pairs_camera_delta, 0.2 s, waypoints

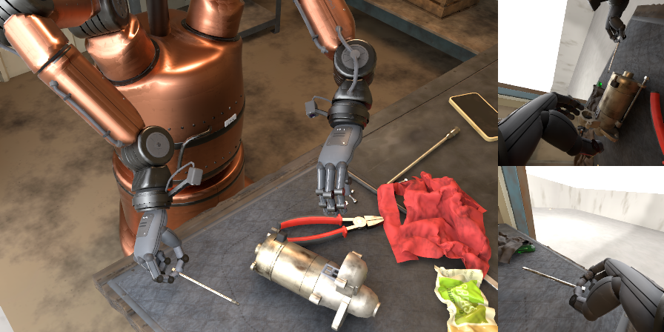R -114 180 850, 54 78 30, -52 59 -62, 0, tips 15 33 90, 16 44 92, 5 38 53, -8 36 46. L 143 52 832, 19 93 32, 51 -38 77, 58, tips 12 -4 104, 18 -75 105, 3 -75 105, -10 -75 102. Camera 750, 0 -72 -69

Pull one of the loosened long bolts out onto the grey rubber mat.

R: position x=-4 y=+30 z=-16 rotation rx=-0.2 ry=+0.0 rz=+0.0 grip=+1 thumb thumb_x=+2 thumb_y=+8 thumb_z=-5 index index_x=+2 index_y=-8 index_z=-5 middle middle_x=+0 middle_y=-1 middle_z=+1 ring ring_x=+0 ring_y=+0 ring_z=+1 | L: position x=+0 y=+0 z=+0 grip=+1 thumb thumb_x=+0 thumb_y=+0 thumb_z=+0 index index_x=+0 index_y=+0 index_z=+0 middle middle_x=+0 middle_y=+1 middle_z=+0 ring ring_x=+0 ring_y=+0 ring_z=+0
